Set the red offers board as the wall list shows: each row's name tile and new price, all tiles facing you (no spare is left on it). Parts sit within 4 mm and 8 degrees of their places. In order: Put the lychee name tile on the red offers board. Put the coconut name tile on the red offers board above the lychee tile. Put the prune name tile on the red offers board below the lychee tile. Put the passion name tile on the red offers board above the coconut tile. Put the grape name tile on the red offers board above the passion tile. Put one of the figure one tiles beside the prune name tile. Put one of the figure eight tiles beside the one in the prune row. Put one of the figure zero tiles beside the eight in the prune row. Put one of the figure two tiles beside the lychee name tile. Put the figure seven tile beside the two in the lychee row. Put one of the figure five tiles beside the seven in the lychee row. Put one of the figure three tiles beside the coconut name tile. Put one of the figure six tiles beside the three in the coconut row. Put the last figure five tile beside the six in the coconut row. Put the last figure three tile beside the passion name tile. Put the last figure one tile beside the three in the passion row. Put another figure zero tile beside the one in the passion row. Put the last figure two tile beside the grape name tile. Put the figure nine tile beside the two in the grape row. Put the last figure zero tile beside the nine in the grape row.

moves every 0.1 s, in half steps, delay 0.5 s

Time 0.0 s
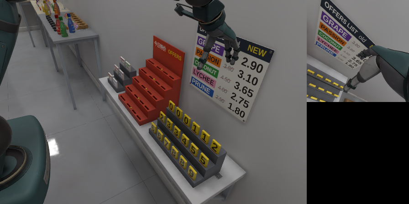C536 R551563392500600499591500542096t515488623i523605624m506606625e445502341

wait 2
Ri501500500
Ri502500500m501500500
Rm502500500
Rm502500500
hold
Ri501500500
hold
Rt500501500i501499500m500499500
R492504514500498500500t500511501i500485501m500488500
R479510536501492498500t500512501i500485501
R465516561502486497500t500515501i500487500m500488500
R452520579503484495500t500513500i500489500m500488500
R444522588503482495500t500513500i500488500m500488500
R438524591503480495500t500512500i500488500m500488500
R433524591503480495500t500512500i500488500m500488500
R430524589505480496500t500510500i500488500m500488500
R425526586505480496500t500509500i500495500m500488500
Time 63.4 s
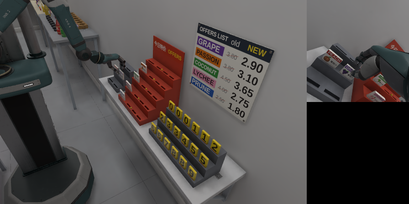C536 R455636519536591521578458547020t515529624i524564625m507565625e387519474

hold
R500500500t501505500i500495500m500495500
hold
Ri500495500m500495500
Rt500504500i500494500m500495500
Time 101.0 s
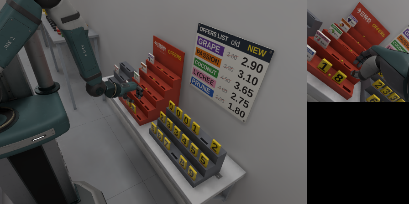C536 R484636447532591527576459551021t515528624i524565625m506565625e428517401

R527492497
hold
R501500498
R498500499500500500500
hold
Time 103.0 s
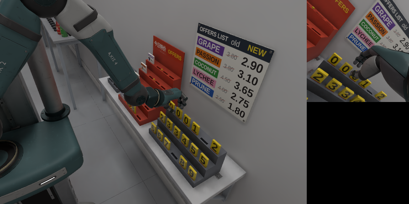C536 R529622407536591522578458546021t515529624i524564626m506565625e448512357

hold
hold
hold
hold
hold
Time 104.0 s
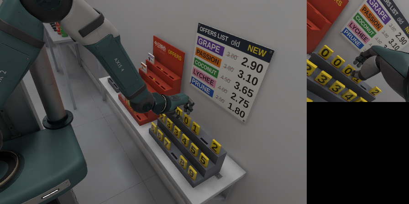C536 R533622401536591522578458546021t515529624i524564626m506565625e453512349

R502534501
R500522500
R500508500
hold
hold
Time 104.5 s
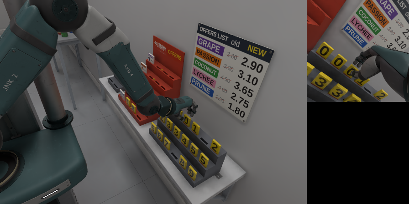C536 R538628404536591522578458546021t515529624i524564626m506565625e458517352

Rt500505500i500494500m500495500
hold
Ri500493500m500495500
Rt500504500i500493499m500494499
Rt500504500i500493499
Rt500504500i500494500m500495500
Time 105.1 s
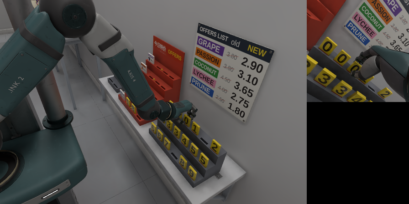C536 R538632404536591522578458546021t515529624i524564626m506565625e461520353

Rt500499500i499500500m500496500
Rt500503499i499498499m500500499
Rt501508498i499496498m500499499
Rt501512497i499494498m500498498
R498492499t501512496m500496498
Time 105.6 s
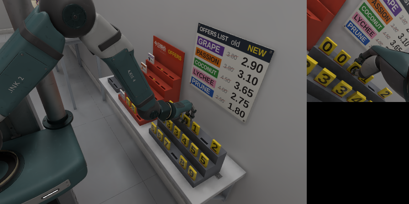C536 R538632404536591522578458546007t515534625i524555626m506556625e461520353

R498482499i498493498m500495498
R497472498
R493468496i498493497
R480472491503502499500t501511497
R463480483507502500500
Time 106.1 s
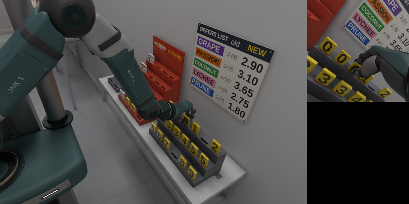C536 R538632404536591522578458546005t515535624i524555626m506556625e461520353

R454478496509500501500
R456462528512496500500
R464452551513494501500
R468452555512494503500i499496498
R476464549511494502500
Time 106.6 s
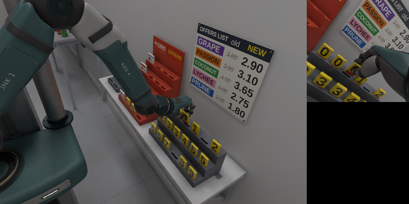C536 R535625402537590523578457545004t514535624i524553625m507555625e457515351

R488480541509496501500
R496494530
R498498515502498501500
hold
hold
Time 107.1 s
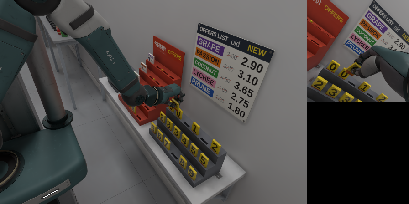C536 R525615411535588534577453543004t514535624i524553625m507555625e448509350

R500500500
B496500500
B486500500
B472500500
B458500500
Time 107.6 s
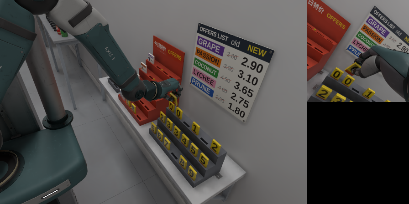C536 R524613416534587537576452543004t514535624i524554625m507555625e447509351

B447500500
B441500500
R500500500 B439500500
B442500500
B448500500
